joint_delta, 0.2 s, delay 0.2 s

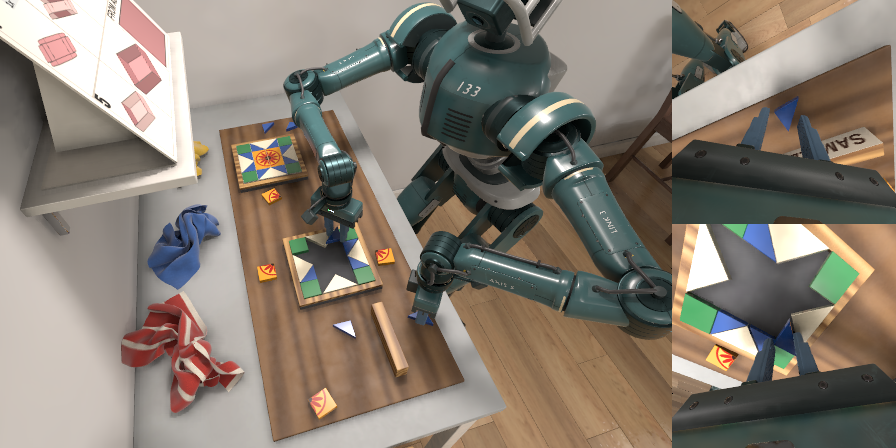R joints 75 9 -87 94 -105 91 49, 397 39 61, 0 0 -100, 59 -81 0, 27. L joints 69 78 -89 132 73 -79 10, 309 295 43, 0 0 -100, 72 69 0, 40. Torso joints 330. Base. Camera 652 602 842, -26 -58 -77, -91 42 -1

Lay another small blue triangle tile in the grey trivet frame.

R490503491499489489502490 L514492455490481525506480 T501 B500500500
